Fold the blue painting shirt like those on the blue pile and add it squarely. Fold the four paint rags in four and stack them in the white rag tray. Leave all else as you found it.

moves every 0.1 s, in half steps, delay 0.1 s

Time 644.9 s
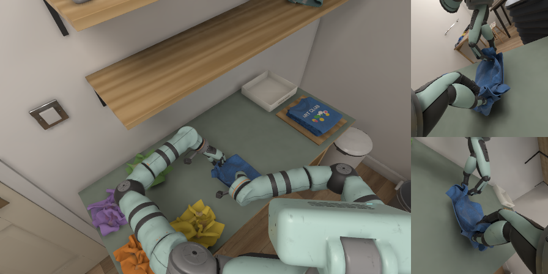C551 R518709356498600501516500599002t513538604i521552605m503554605e590658333 L496708381501600498400501507000t513461604i517450605m505450605e430659328

R543450492492496504500 L536444494497494510500
R545450493495492503500 L537446490496492507500
R545452490495488503500 L536446486496490505500
R546452489495488503500 L537446481496490505500
R547454487496490505500 L536450476496490505500
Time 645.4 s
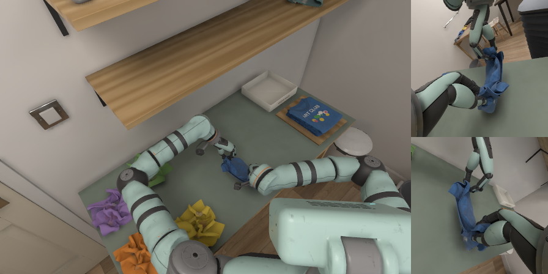C551 R529696354494600495507506600002t513538604i521552605m503554605e605651334 L506694378494600494400494500000t513462604i517450605m505450605e433650332

R546458486496490505500 L536452473496488505500
R547460485495486503500 L536456470495484503500e511464509
R549460481493482505500 L537458468495482503500e511464509
R551462480493480505500 L538458464493480505500
R552466478492480504500 L538460461493480505500
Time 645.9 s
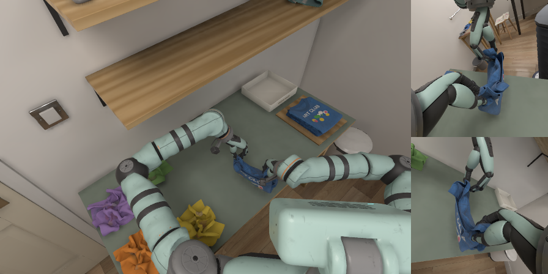C551 R543686350491599489492510599002t514538604i521552604m502554605e623648330 L516682370491599488402489484000t512462604i517451605m505450605e436641334

R549466479493480502500 L538464461495480503500
R548470477495480503500 L536470460493480505500
R544474479493480505500e552514466 L533472460493480505500
R542478481492478504500 L531476460495480503500
R539482481493478502500 L529480462494480500500
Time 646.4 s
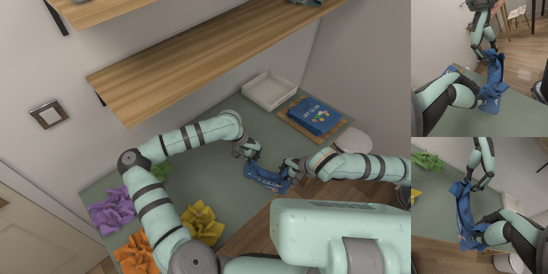C551 R556678344490598481472516595002t514538604i521552604m502553605e639649321 L526675360490598481407484467000t512462604i517451605m505450605e439632336

R538482482494480500500 L528482461494478500500
R537482484494480500500 L528482461493478502500
R534484484493480502500 L528484461493480502500
R533486483493480502500 L525486461494480500500
R531486484496480502500 L524486462494480500500
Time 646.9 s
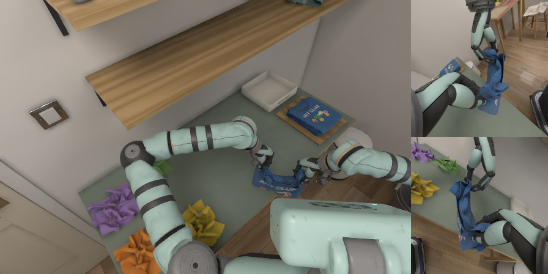C551 R566675340493596474454520586002t514538604i521552604m502553605e649649313 L534671349494596474416481450000t512462604i517451605m505450605e444626337

R527490486496480502500 L522490464496482502500
R523492488494482500500 L520492467496484502500
R518494491496488499500e512512489 L513494475496486502500
R511496493497492500500 L509496484497490500500
R504498495 L503498490
